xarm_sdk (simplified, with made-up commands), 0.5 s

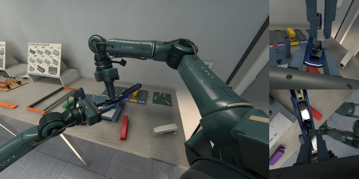R 443 -114 1092, -27 0 -96, -93 -27 26, 12. L 440 -102 1047, 25 -95 -20, -97 -25 0, 34. Base. Camera 107 -44 1341, 72 -41 -55, -49 -87 0
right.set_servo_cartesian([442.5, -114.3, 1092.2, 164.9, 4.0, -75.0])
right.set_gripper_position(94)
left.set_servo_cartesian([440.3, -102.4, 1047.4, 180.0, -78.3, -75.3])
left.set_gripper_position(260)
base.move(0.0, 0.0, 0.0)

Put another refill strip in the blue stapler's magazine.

right.set_servo_cartesian([446.4, -121.0, 1086.0, 164.9, 4.0, -75.5])
right.set_gripper_position(57)
left.set_servo_cartesian([440.3, -102.2, 1047.8, 180.0, -78.5, -75.3])
left.set_gripper_position(152)
base.move(0.2, 0.2, 0.0)
